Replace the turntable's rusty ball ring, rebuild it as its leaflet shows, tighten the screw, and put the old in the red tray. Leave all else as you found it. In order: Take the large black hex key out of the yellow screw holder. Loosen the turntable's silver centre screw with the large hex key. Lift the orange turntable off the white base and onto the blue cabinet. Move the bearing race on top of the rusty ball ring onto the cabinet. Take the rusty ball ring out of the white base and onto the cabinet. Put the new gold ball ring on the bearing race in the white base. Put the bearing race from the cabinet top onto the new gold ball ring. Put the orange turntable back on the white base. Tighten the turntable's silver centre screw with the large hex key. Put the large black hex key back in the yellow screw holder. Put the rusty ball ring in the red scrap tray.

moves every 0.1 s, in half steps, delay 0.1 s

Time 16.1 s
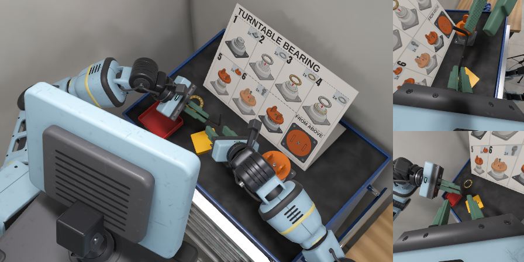C563 R495787396460550577588543518041e562788297 L487800411570567475441534427004e376783415

R486516525 L500494504513518489500
R493510515 L500498502504506496500
R495504508
R498502504
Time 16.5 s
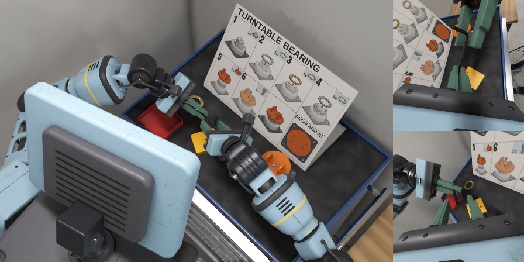C563 R493790401460550577588543518041e558791303 L487799412571565472436543437004e375784415

L500500500
hold
hold
R499502508500500500488
R497504516
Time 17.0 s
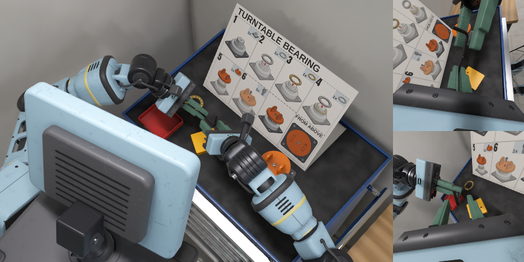C563 R492790402460550577588543518041e558791303 L487799412571565472436543437004e375784415

R496504520498500498500e495492516
R497502516e497490514
R497500508
R500502502
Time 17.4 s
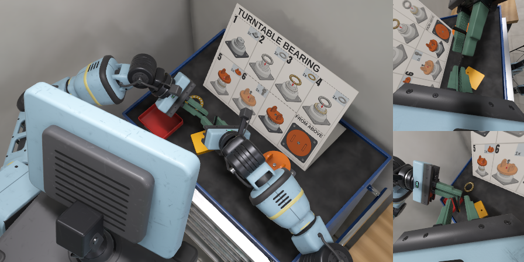C563 R491791405460551576589542518029e557790306 L487799412571565472436543437004e375784415

hold
hold
R500500500500500500472
hold
hold
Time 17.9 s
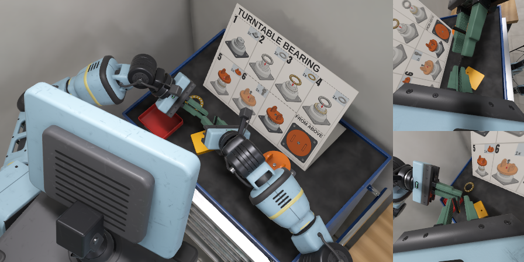C563 R492791405460551576589542518012e557790306 L487799412571565472436543437004e375784415

hold
hold
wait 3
L500500500500502500526
hold
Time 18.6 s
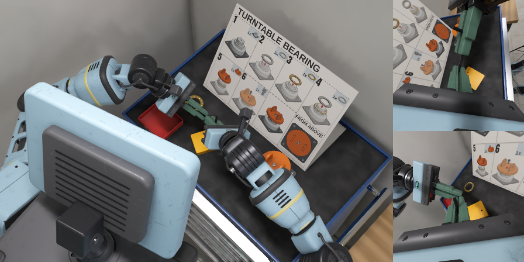C563 R492791405460551576589542518005e557790306 L487799412571565472435543437006e376784415

hold
hold
hold
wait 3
L486488503500498502540
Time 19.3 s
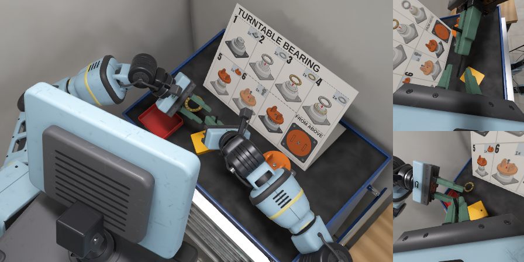C563 R492791405460551576589542518005e557790306 L487799412571565472435543437030e376784415

R502498498498502502500 L475478506498494504540
R517496489485510509500 L478482494493482510540
R538496479467522518500 L490496479487466517540
R561494467446538526500 L503506466483456519540
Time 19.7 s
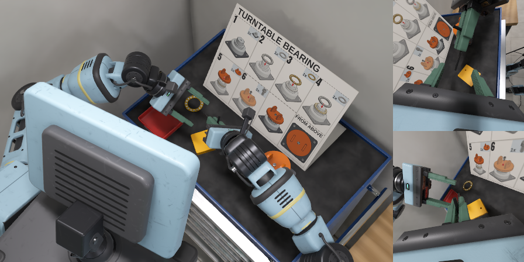C563 R494790404462555574587548510005e557790306 L483796411570568476440538430071e373782415

R577492458433552531500 L511514461481452519528
R584490452429562531500e518444505 L513518459479450518500
R584492450428570527500 L513516459481448517500
R584492452430576519500 L513516459481448515500
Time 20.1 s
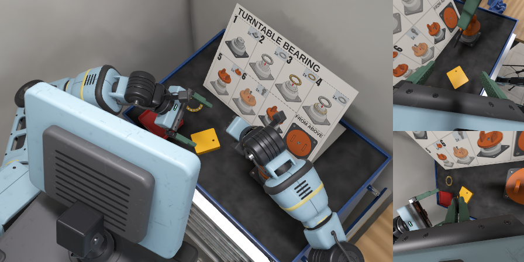C563 R510788395472579555567557452005e561781306 L485799403566575491465519408106e375780416

R584494452435580513500 L513516459481448511500
R582496452437584505500e505438508 L511516459483446509500
R580498452442586500500e510412499 L511518459485446507500
R569500459452578494500e508404495 L511514465488452503500
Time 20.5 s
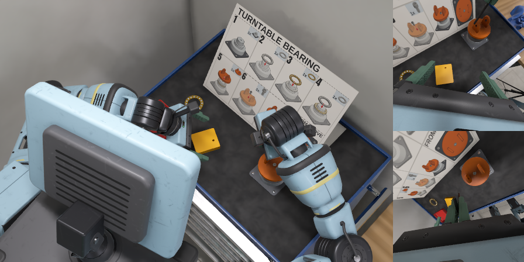C563 R529787383490597520511521403005e563764307 L488803393560580508507505400106e387782416

R557508468463566491500e502420498 L508512471490460501500
R533512482475546490500e496446504 L505506482494476502500
R512514495485528493500e493466508
R500512502492514495500e495484508
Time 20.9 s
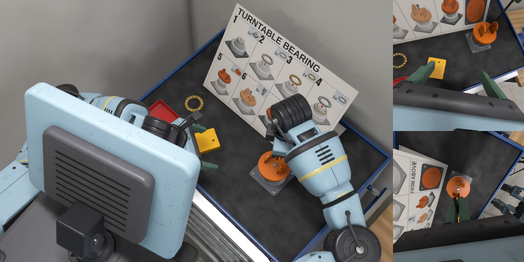C563 R537789378499600502477502403005e563753307 L490804389557581516526501404106e394784414

R498510502496508498500
hold
hold
hold
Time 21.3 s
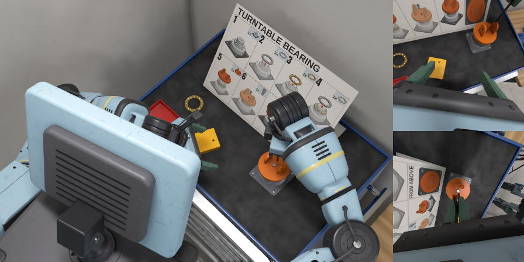C563 R537791379500600499472500404005e562751309 L490804389557581516526501403106e394784415

hold
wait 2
R498520504
R494538506
R494540506
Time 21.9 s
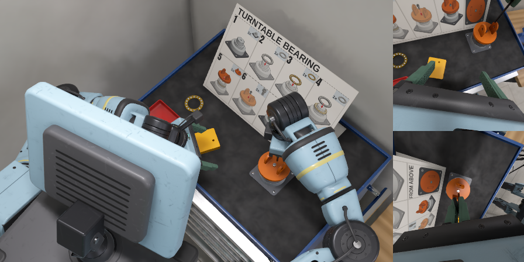C563 R536794379500600499472499404005e562753309 L490804389557581516526501403106e394784415

R496528504
R498518502
R500508502
R500504500
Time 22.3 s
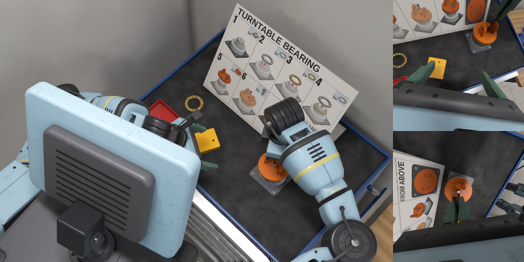C563 R535799380500600499472500404005e562755310 L490804389557581516526501403106e394784415

R500502500
hold
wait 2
R500502500
R500504500
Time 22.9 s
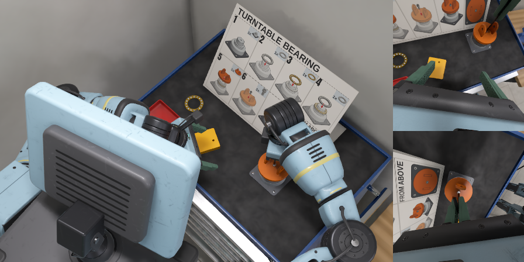C563 R535799380500600499472500404005e562755309 L490804389557581516526501403106e394784415

R502506498
R502506498
R500508500
R500510500
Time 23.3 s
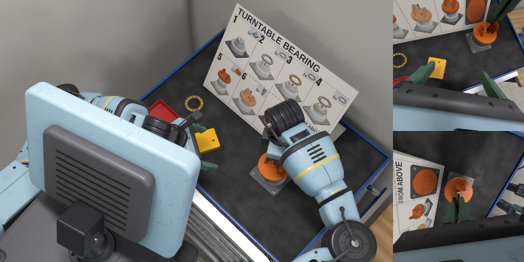C563 R536801380500600499472500404005e562756309 L490804389557581516526501403106e394784415

R500508500
hold
hold
R498506502498454502500
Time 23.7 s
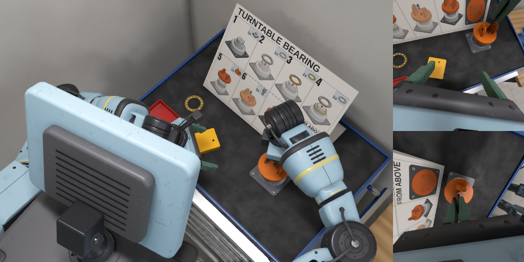C563 R536801380500600500472500404005e562756309 L490804389557581516526501403106e394784415

R498510504498406502500
R498510504498388502500
R498510504498386502500
R498510504498386502500
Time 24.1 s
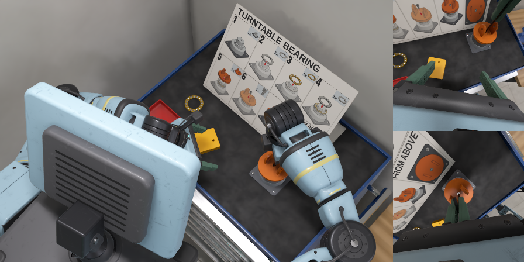C563 R536801381500600500524500403005e562757310 L490805389557581516526501403106e394784415

R496510504498386502500
R496508502498386500500
R496508502498386500500
R496508502498386502500
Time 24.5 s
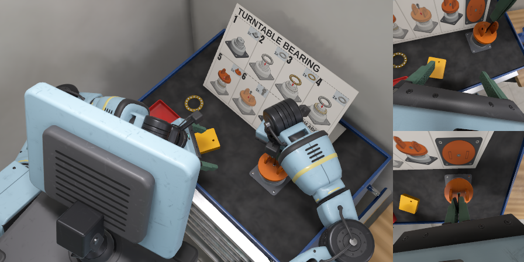C563 R535801381501600500588499453005e562757310 L490805389557581516526501403106e394784415

R496508502498386502500
R496508500498386502500e500498498
R494506500498386502500
R496506498498386502500
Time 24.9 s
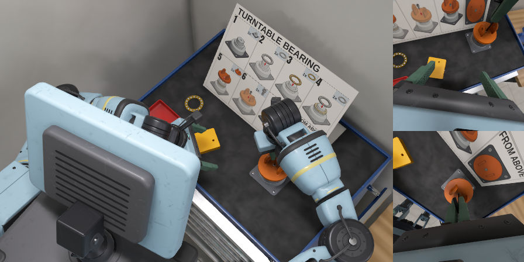C563 R534801381501600500594499533005e561757311 L490804389557581516526501403106e394784415

R496506498498386502500
R496506498498386502500
R496504498498386502500
R498504496498386504500
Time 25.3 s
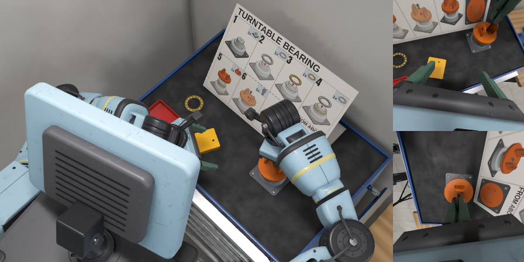C563 R534801381501600500539499592005e562757310 L490805389557581516526501403106e394784414

R498504496498386504500
R500504496498386502500
R500504498498386502500
R500504498498386502500
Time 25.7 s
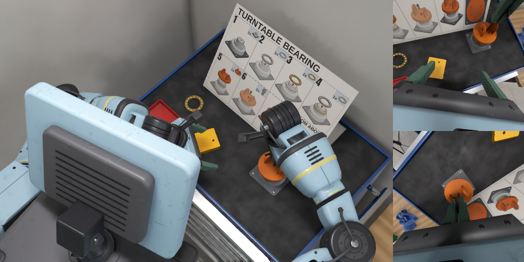C563 R534801380500600500458500591005e562757309 L490804389557581516526501403106e394784414

R500502498498386502500
R502502498498384502500
R502502500498392502500
R500502500498432502500
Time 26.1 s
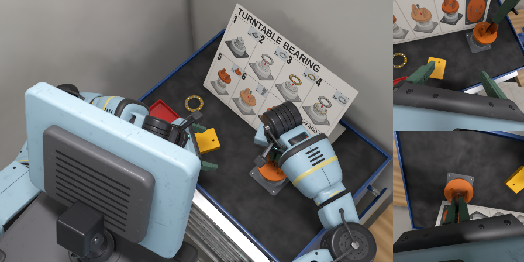C563 R535801379500600500402500520005e562758309 L490804389557581516526501403106e394784415

hold
hold
hold
R498500500502510500500
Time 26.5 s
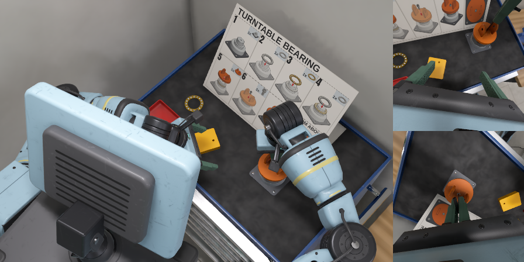C563 R535801379500600499400500500005e562758309 L490804389557581516526501403106e394784415

R498496500502520500500e500492498
R498492500500516502500
R498486500500514502500
R498492502500550500500
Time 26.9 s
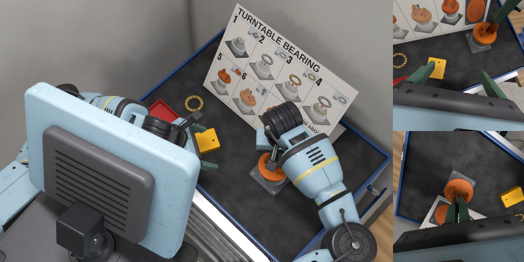C563 R534800379500600500400500510005e562757309 L490804389557581516526501403106e394784414

R498494502502592498500
R496498502502614498500
R498500504502616500500
R498502504502618500500e500494502
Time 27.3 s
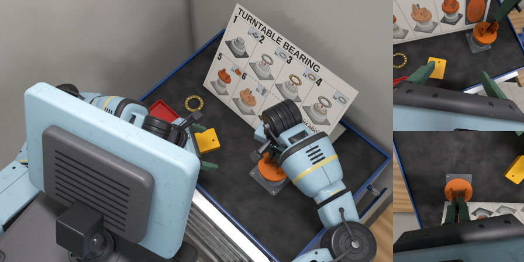C563 R534799379500600500421500562005e562756309 L490804389557581516526501403106e394784414

R498502504502618500500
R500500504502618500500
R500500504502618500500
R502500504502618500500
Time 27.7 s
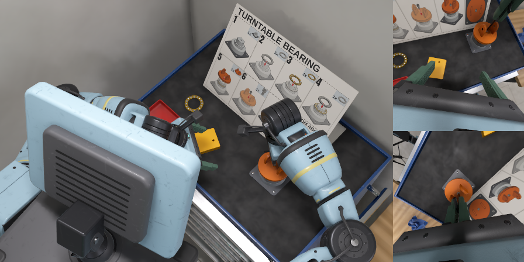C563 R533799380500600500496500600005e562756310 L490804389557581516526501403106e394784415

R502500504502618498500
R504502502502618498500
R504502502502618500500e500492500
R504500502502618500500
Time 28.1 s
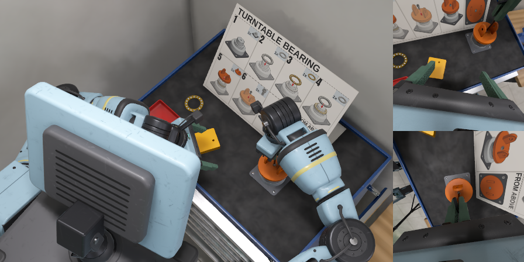C563 R534799381500600501574499567005e561756310 L490804389557581516526501403106e394784415

R504500500502618498500
R504500500502616498500
R504500498502618500500
R504500498502618500500
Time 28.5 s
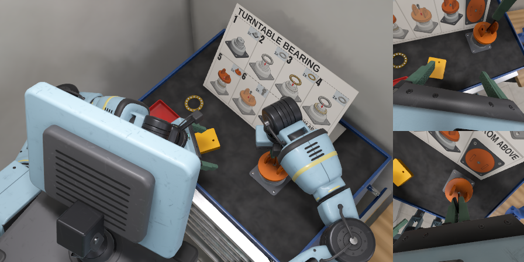C563 R535799381501600500599499486005e561755310 L490804389557581516526501403106e394784415

R504500498502618500500
R502500498502618500500e500494498
R502500496502618500500
R500500494500618500500
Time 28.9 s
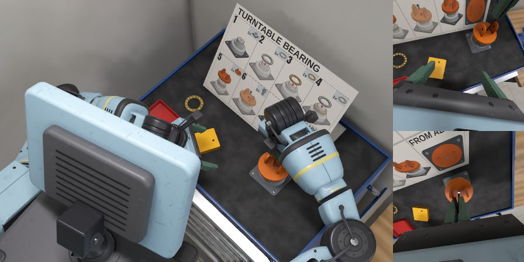C563 R535799381500600500553500415005e562755310 L490804389557581516526501403106e394784415

R500502494500618500500
R498502496502618498500
R498500498502610498500
R498502498500570500500
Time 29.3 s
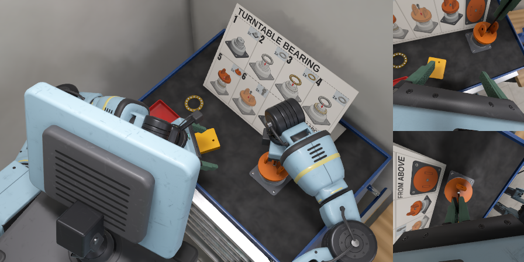C563 R535800380500600500460500409005e562754309 L490805389557581516526501403106e394784414

R500506500
R500510500500504500500
R500512500
hold
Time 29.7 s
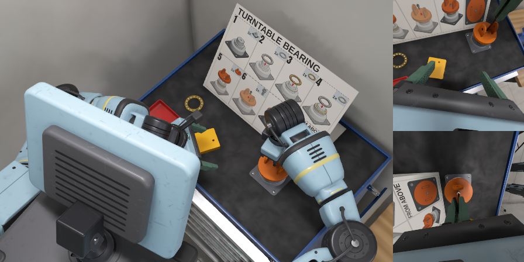C563 R535800380500600499441500419005e562755309 L490804389557581516526501403106e394784414

hold
hold
R500502502498452502500e500496500
R500502502498406502500
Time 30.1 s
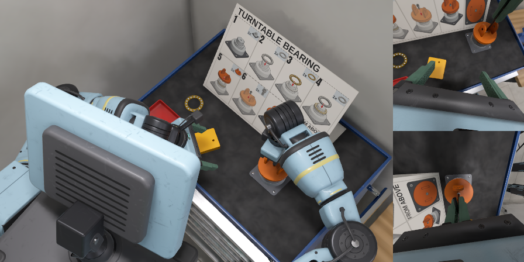C563 R535801380500600500441500419005e562755309 L490805389557581516526501403106e394784414

R500502504498388502500
R500502504498384502500
R498502504498382502500
R498502504498380502500
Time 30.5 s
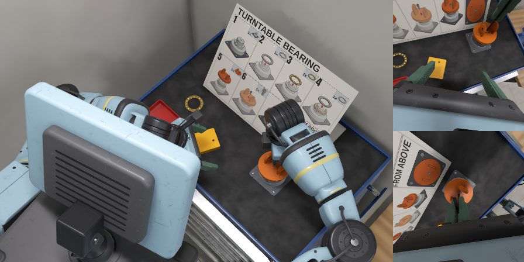C563 R536801381500600499512499401005e562755310 L490805389557581516526501403106e394784414

R496502504498378502500
R496502502498378502500
R496502502500380502500
R496502502498378502500
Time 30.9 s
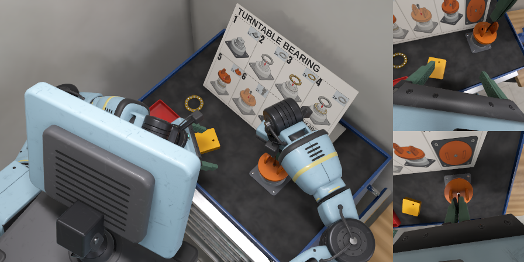C563 R535801381501600500585499447005e561756310 L490804389557581516526501403106e394784414

R494502500498378502500
R494502500498378502500e500496498
R496502498498378502500
R496502498498378502500
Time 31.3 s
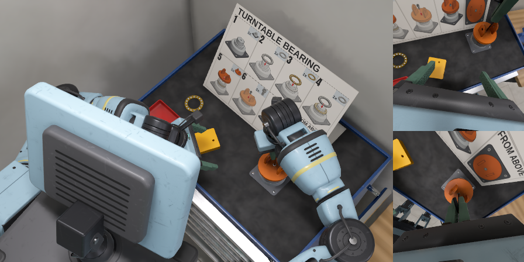C563 R534801381501600500595499532005e561756310 L490804389557581516526501403106e394784414

R496502498498380502500
R496502498498380502500
R498502496498380502500
R498502496498380502500
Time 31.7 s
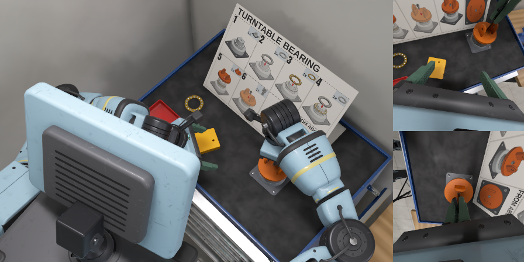C563 R534801381501600500534500594005e562756310 L490805389557581516526501403106e394784414

R500502496498380502500
R500502496498380502500
R500502496498380502500
R502502498498382502500
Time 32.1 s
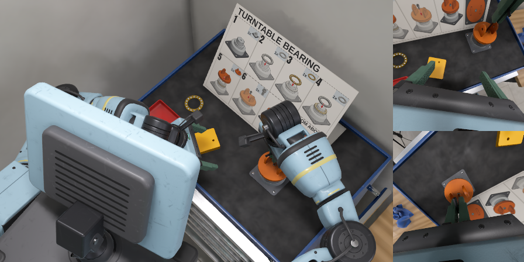C563 R534801380500600500449500586005e562757309 L490804389557581516526501403106e394784414

R502502498498386502500
R502502500498386502500
R502502500498414502500
R500502500498460502500
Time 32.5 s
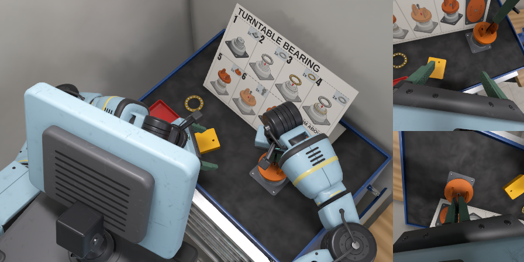C563 R535801379500600500402500518005e562757309 L490804389557581516526501403106e394784414

R498502500500490500500
hold
hold
R498500500500508502500
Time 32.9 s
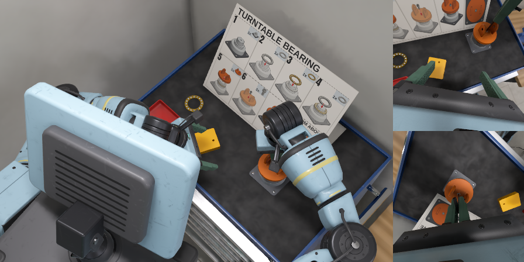C563 R535801379500600500400500499005e562757309 L490804389557581516526501403106e394784414

R498498500500520502500
R498494500500520502500
R498488500
R498486500500532500500e500486500
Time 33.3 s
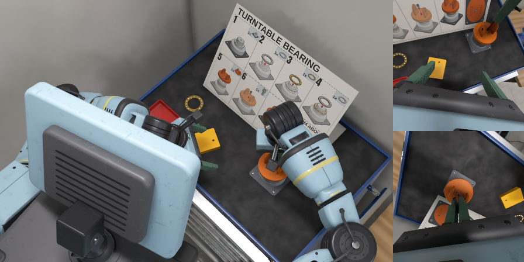C563 R535801379500600500400500509005e562757309 L490805389557581516526501403106e394784414

R498492502502578498500e500488500
R496498504502608498500e500494502
R496500504502618500500
R498500502502618500500
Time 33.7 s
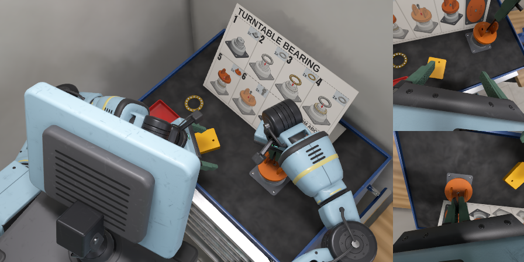C563 R534799380500600500416500554005e562755309 L490804389557581516526501403106e394784415

R500500504502618500500
R500502504502618500500
R500502504502618500500
R500500504502618498500e498492502
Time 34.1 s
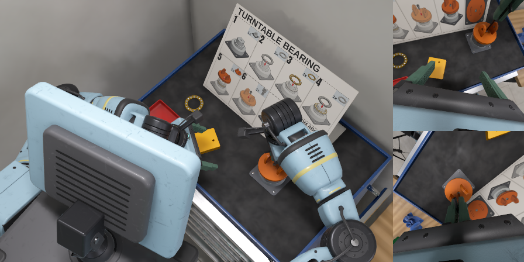C563 R533799380500600500488500599005e562755310 L490804389557581516526501403106e394784415

R502500504502618498500
R504500504502618500500
R504502502502618500500
R504500502502618498500
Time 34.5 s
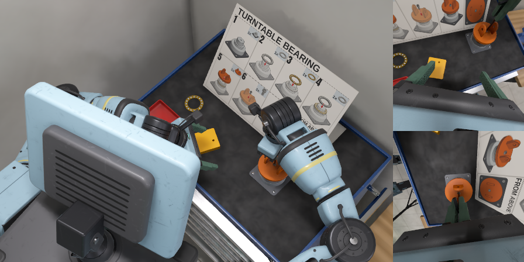C563 R534799381500600500576500565005e562755310 L490804389557581516526501403106e394784415

R504498500502618498500
R504500500502616500500e500492498
R504500500502618500500
R504500498502618498500
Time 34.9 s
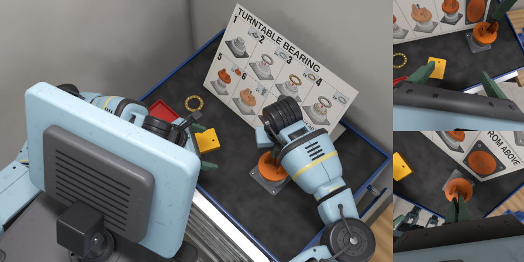C563 R535799381500600500600500495005e561754310 L490804389557581516526501403106e394784415

R504502496502618498500
R502502496502618500500
R502500496502618500500
R502500496500618500500e500492498
